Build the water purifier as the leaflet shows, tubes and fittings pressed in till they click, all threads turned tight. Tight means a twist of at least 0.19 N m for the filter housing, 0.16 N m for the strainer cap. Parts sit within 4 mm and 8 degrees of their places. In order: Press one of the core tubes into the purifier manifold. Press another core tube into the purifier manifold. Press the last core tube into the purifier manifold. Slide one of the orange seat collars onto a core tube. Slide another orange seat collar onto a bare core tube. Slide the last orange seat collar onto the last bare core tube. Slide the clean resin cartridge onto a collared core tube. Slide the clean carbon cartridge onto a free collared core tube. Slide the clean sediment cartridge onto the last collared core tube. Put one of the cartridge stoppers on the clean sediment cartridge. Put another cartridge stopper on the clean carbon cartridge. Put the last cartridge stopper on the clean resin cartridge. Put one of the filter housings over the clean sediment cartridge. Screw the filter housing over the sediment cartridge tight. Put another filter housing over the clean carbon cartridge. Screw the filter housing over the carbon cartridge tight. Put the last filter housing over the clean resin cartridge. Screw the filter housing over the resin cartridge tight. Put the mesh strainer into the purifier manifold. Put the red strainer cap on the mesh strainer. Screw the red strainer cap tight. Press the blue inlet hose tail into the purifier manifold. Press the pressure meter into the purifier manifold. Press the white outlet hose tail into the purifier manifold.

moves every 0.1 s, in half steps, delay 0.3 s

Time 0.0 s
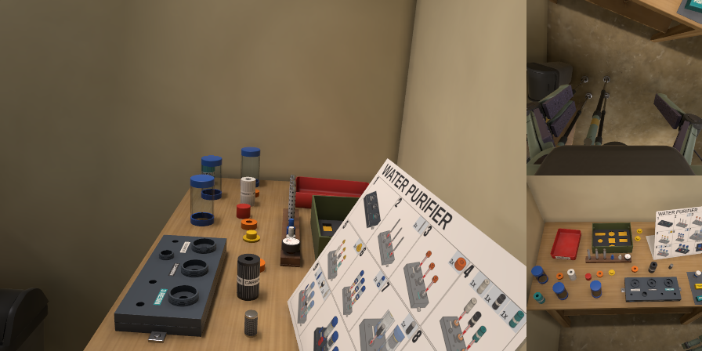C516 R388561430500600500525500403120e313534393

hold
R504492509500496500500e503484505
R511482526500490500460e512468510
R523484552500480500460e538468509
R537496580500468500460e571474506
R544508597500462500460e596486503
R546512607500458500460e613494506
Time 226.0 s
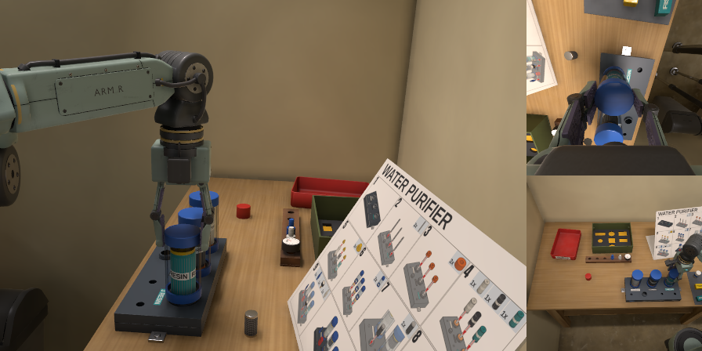C516 R473580427500600500400500505055e406529367

hold
hold
R500502498500500500512
hold
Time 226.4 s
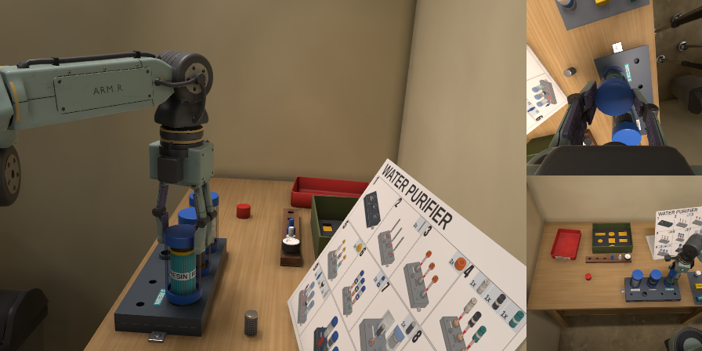C516 R473580427500600500405500532055e405528367

hold
hold
R500500502500494500500
R500500502500472500500
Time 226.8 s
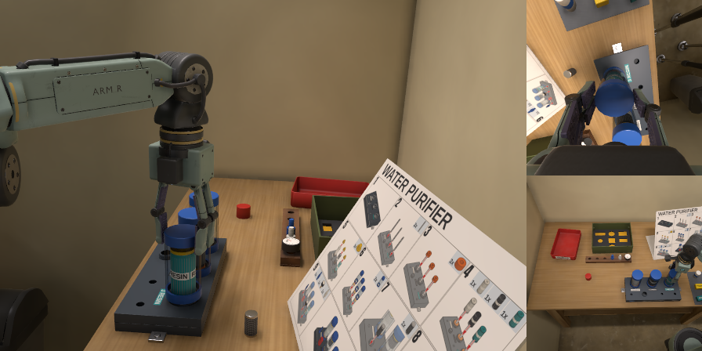C516 R473580427500600500405500532064e405528367

R500500500500444500500
R500500500500414500500
R500500500500394498500
R500500500500384500500e517536492
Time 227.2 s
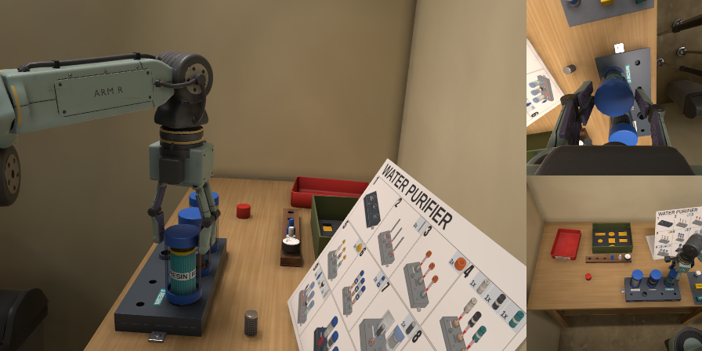C516 R472580427500600500402500520068e406530367

R500500500498382500500e508512498
R500500500498382500500e498490502
R500500500500384500500e500500500
R500500500500384500500e498498500
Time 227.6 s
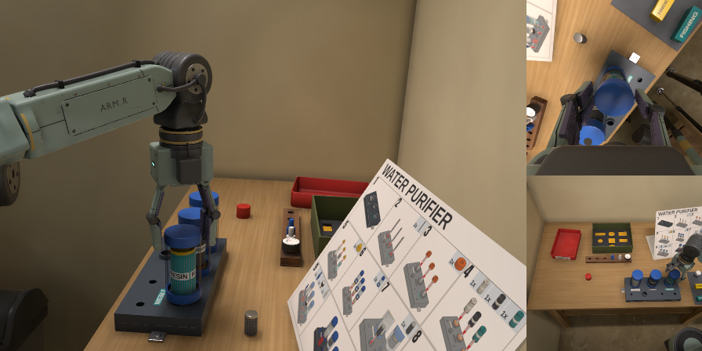C516 R473580427500600500420500439068e410539364

R500500500500382500500e504508499
R500500500500384500500e502502500
R502500500500384500500e500498500
R500500500500384500500e500498500
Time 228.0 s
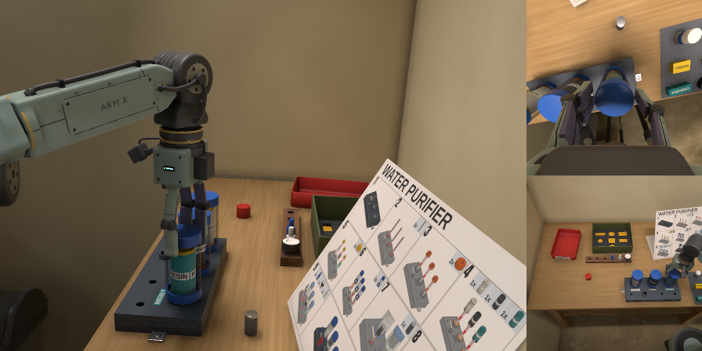C516 R472580427500600500492500400068e410539364

R500500500500384500500e496494501
R500500500500384500500e498496500
R500500500500384498500e498498500
R500500500500382498500e498496500
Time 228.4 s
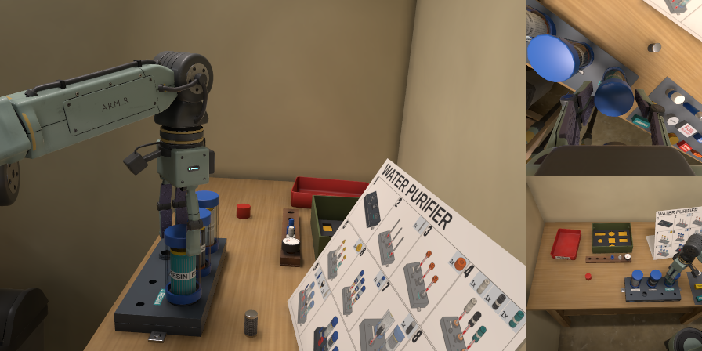C516 R473580427500600500568500427068e410539365

R500500500500384500500e502502500
R500500500500380500500e502504500
R500500500500380500500e504508499
R500500500500384500500e498496500
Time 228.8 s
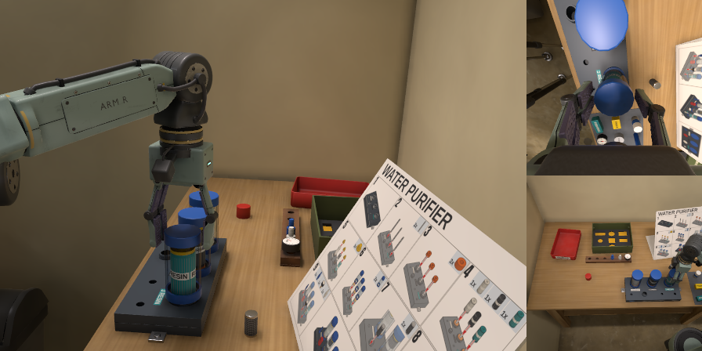C516 R473580427500600500599500490068e410538365

R500500500500382500500e500500500
R500500500500382498500e498496502
R500500500500384498500e496494501
R500500500500384500500e500500500
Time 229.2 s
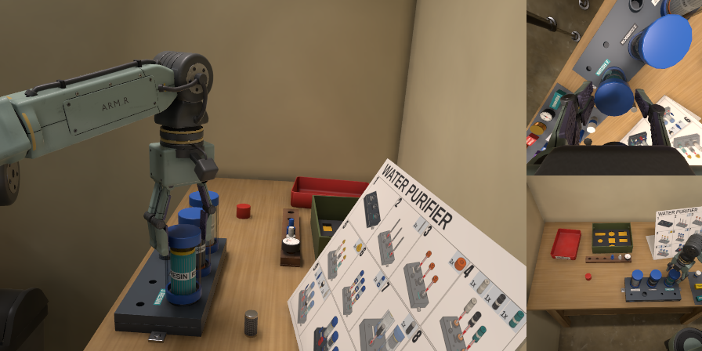C516 R473580427500600500573500568068e410539364

R500500500500384500500e512522498
R500500500500400500500e508516498
R500500500500426500460e500496502
R500500500498456500460
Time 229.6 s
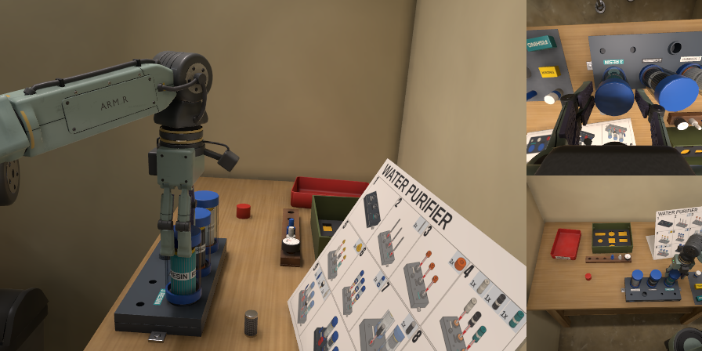C516 R473580427500600500489500599068e411540364

R500500500500482500460
R500500500500498500460
R500500500500500500460
R500500500500500500490
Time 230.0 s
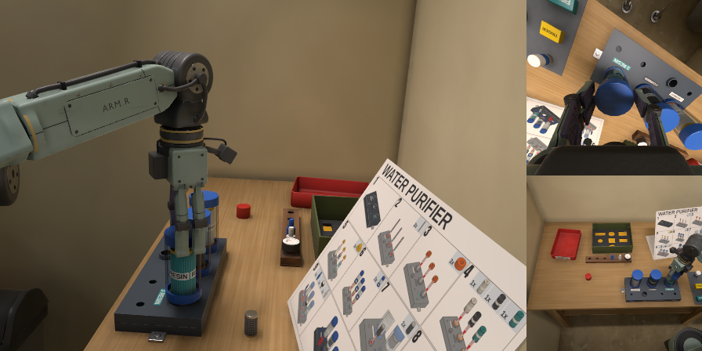C516 R473580427500600500455500589058e411540364

R500500500500500500490
R500500500500502500490
R500500500500506500500
R500500500500528500500e490482502
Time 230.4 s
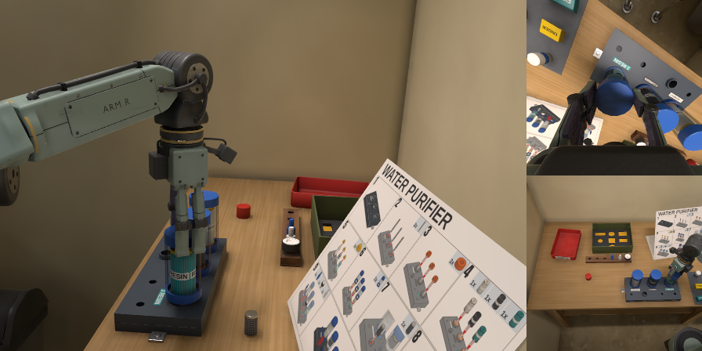C516 R473580427500600500455500589056e411540364

R500500500500554500500
R500500500500584500500e479460506
R500500500500606500500e476448511
R500500500500614500500e481464508
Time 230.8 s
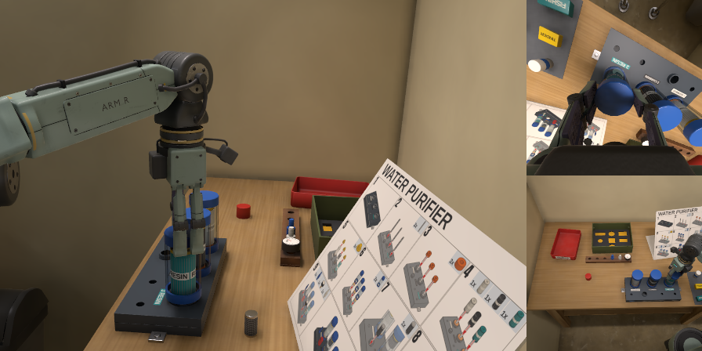C516 R473580427500600500473500596055e410537365

R500500500500616500500e491480506
R500500500500618500500e498498500
R500500500500618500500e498496500
R500500500500616500500e500500500
